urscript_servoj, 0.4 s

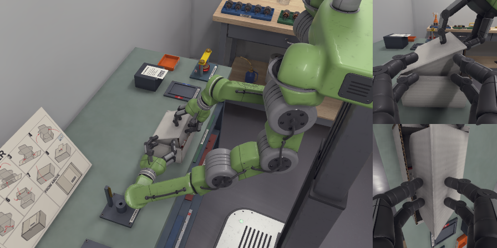R joints -36 -43 73 78 15 -98 59, 446 -7 972, 50 5 -87, 86 9 50, 31, tips 18 -25 146, 18 22 145, -18 22 145, -18 -25 145. L joints 23 -2 47 21 130 -132 23, 475 105 955, 11 -99 -2, -99 -11 0, 51, tips 19 34 147, 18 -33 147, -18 -34 147, -18 34 147. Torso joints 795. Base. Camera 56 866 1921, 28 -65 -70, -91 -42 2
servoj([-0.6316, -0.7488, 1.2657, 1.3664, 0.2659, -1.7152, 1.0277]) # right
rq_move(192) # right
set_thumb([0.018, -0.025, 0.146]) # right
set_index([0.018, 0.022, 0.145]) # right
set_middle([-0.018, 0.022, 0.145]) # right
set_ring([-0.018, -0.025, 0.145]) # right
servoj([0.4027, -0.0370, 0.8208, 0.3598, 2.2674, -2.3032, 0.3946]) # left
rq_move(151) # left
set_thumb([0.019, 0.034, 0.147]) # left
set_index([0.018, -0.033, 0.147]) # left
set_middle([-0.018, -0.034, 0.147]) # left
set_ring([-0.018, 0.034, 0.147]) # left
set_torso([0.795])
set_base([0.000, 0.000, 0.0000])

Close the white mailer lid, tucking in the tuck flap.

servoj([-0.6324, -0.7590, 1.2530, 1.3758, 0.2537, -1.6920, 1.0227]) # right
set_thumb([0.018, -0.024, 0.145]) # right
set_index([0.018, 0.024, 0.145]) # right
set_middle([-0.018, 0.023, 0.145]) # right
set_ring([-0.018, -0.026, 0.145]) # right
servoj([0.4022, -0.0337, 0.8104, 0.3620, 2.2498, -2.2957, 0.3785]) # left
rq_move(152) # left
set_thumb([0.018, 0.034, 0.147]) # left
set_index([0.018, -0.034, 0.146]) # left
set_middle([-0.018, -0.033, 0.146]) # left
set_ring([-0.018, 0.030, 0.146]) # left
set_base([0.000, 0.000, -0.0006])
